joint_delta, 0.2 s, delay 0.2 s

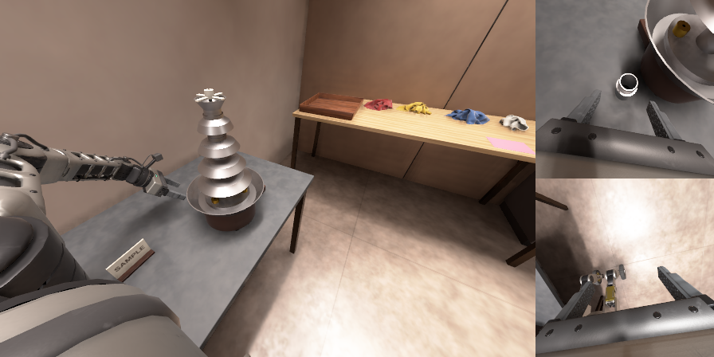R joints 128 66 -111 109 -71 98 -138, 387 -308 362, 0 0 -100, 0 -100 0, 110. L joints 82 85 -128 56 -7 45 -99, 386 627 97, 59 -25 -77, -39 -92 0, 80. Torso joints 407. Base. Head 31 38. Camera 114 45 573, 67 41 -61, 52 -85 0

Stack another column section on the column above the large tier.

R500499500499501501500500 L407487590487502500494500 T499 B500500500
